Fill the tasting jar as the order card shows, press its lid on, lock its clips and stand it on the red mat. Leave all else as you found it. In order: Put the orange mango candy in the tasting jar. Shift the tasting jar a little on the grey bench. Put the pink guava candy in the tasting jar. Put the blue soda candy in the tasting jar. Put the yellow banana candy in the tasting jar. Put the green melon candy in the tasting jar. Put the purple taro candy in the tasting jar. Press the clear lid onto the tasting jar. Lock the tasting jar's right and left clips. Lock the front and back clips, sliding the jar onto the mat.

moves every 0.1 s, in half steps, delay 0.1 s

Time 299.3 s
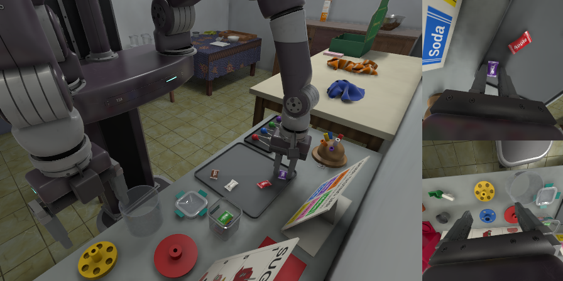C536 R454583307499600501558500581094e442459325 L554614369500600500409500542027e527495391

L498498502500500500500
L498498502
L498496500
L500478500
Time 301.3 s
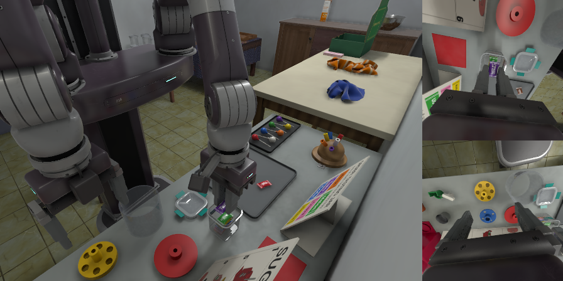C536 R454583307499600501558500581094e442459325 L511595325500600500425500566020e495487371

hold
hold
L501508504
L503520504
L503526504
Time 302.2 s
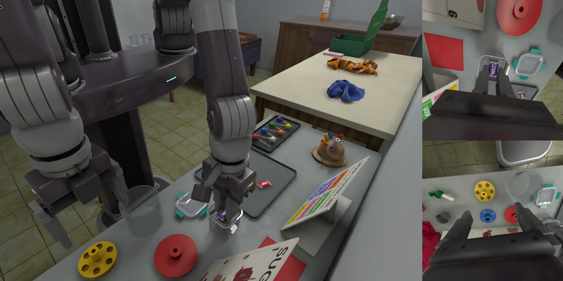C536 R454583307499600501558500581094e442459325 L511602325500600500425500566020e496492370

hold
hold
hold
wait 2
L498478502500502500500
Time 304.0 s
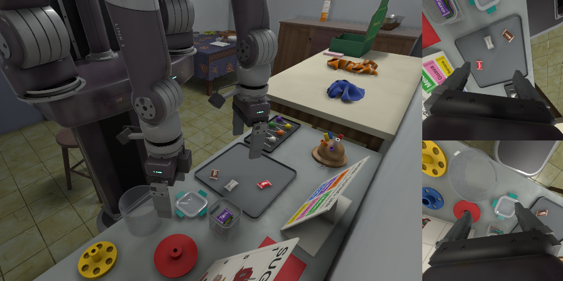C536 R483597333499600500508500600094e468472340 L525584368500600499471501596094e505465395

R528544527500476498500 L514488552502518500500
R512528512500486498500 L507494527502510500500
R505508503
hold
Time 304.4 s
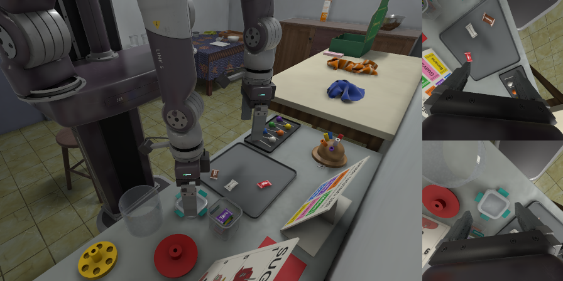C536 R490606340499600500490500599094e475480344 L529582380499600499485501599094e507462403

hold
hold
R498510502
R498522502
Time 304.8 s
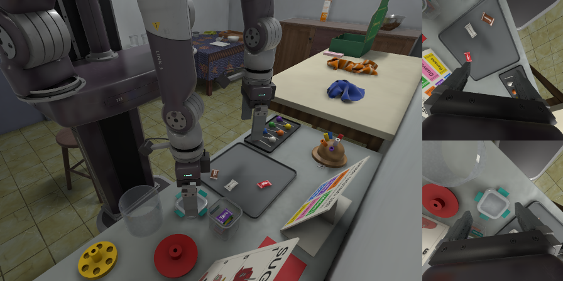C536 R491606340500600500490500599094e475480344 L529582380499600499485501599094e507462403

R498530502
R498530502
R498526502 L498498502
R498520500
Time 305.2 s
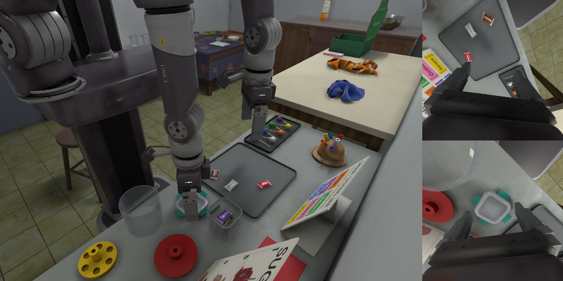C536 R491612340500600500490500599094e478486344 L529582380499600499485500599094e507462403

R498510500
R498502500
hold
R498500500500500500477
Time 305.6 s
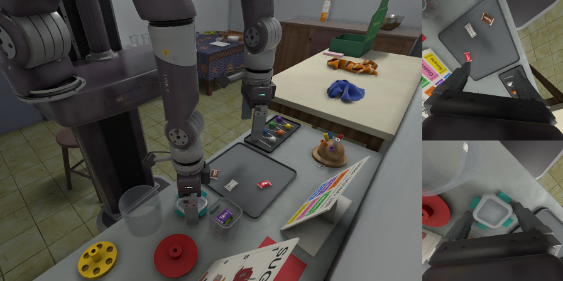C536 R491615340500600500490500599094e479489343 L529582380499600499485500599094e507462403

hold
hold
hold
R500496500
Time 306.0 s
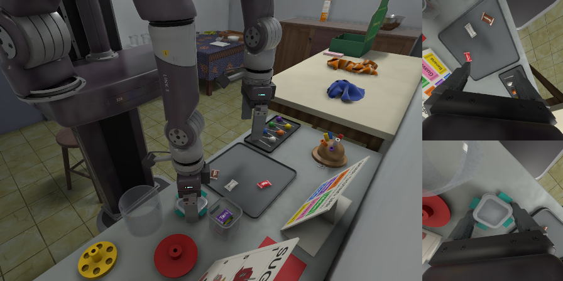C536 R490615340500600500490500599082e479489343 L529582380499600499485500599094e507462403

R500480500
R500460500
R500430500
R504408497500502500500
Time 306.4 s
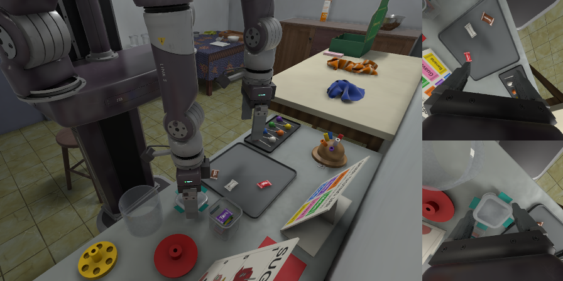C536 R491609340500600500490500599082e477485344 L529582380499600499485500599094e507462403

R521408484500504502500
R541422468500504502500
R562450451
R574476443500502500500
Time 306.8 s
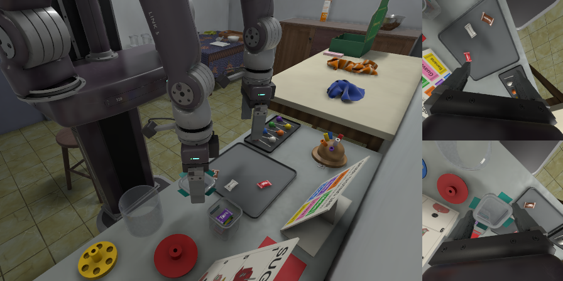C536 R497591335500600500492500600082e470470345 L529582380499600499485500599094e507462403

R567494448500502500500
R551498459
R528498478498502498500
hold
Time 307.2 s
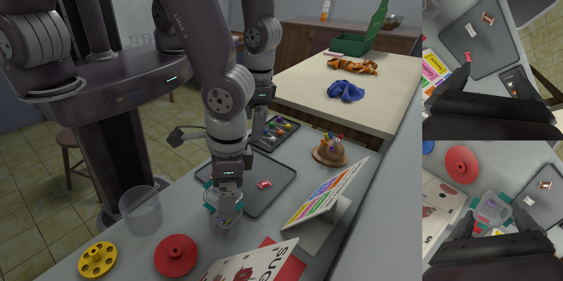C536 R510590325499600501493499600082e473474339 L529582380499600499485500599094e507462403

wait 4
R498498500
hold
hold
R498514498500498500500
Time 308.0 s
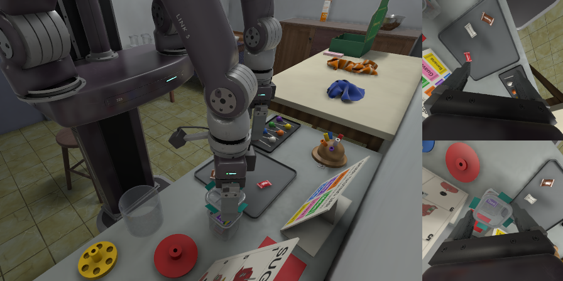C536 R511590325500600500494500600082e474474339 L529582380499600499485500599094e507462403

R498530498
R498536498
R498534500500498498500
R498528500
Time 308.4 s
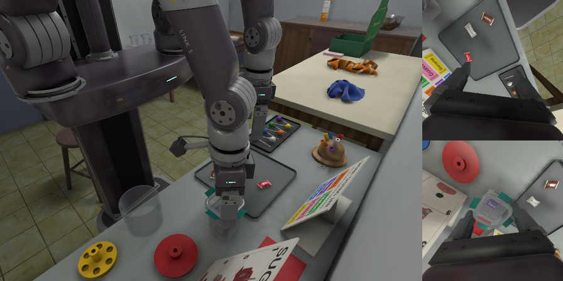C536 R511595324499600500493500600082e476478338 L529582380499600499485500599094e507462403

R498520500
R500516500
R498516502
R498518502500500500500
